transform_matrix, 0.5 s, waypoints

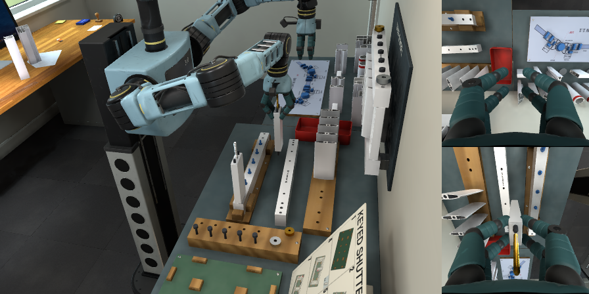R 403 54 219, -1 1 -100, -100 -2 1, 12, tips 18 -14 129, 19 14 130, -19 14 130, -19 -14 129. L 448 366 289, 0 0 -100, -1 100 0, 22, tips 19 19 131, 19 -19 131, -19 -19 131, -19 19 131. Base. Camera 616 -1013 834, -30 77 -56, 95 30 -10
right matrix: 0.016 -1.000 -0.013 0.403 -1.000 -0.016 0.012 0.054 -0.012 0.013 -1.000 0.219; gripper: 0.012; thumb: 0.018 -0.014 0.129; index: 0.019 0.014 0.130; middle: -0.019 0.014 0.130; ring: -0.019 -0.014 0.129
left matrix: -1.000 -0.008 0.000 0.448 -0.008 1.000 0.000 0.366 0.000 0.000 -1.000 0.289; gripper: 0.022; thumb: 0.019 0.019 0.131; index: 0.019 -0.019 0.131; middle: -0.019 -0.019 0.131; ring: -0.019 0.019 0.131
base: 0.000 0.000 0.000

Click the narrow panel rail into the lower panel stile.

right matrix: 0.009 -1.000 0.003 0.330 -1.000 -0.009 0.000 0.167 0.000 -0.003 -1.000 0.218; gripper: 0.000; thumb: 0.018 0.018 0.107; index: 0.019 -0.033 0.086; middle: -0.019 -0.033 0.086; ring: -0.019 0.032 0.087
left matrix: -1.000 -0.008 0.001 0.447 -0.008 1.000 0.000 0.366 -0.001 0.000 -1.000 0.290; gripper: 0.021
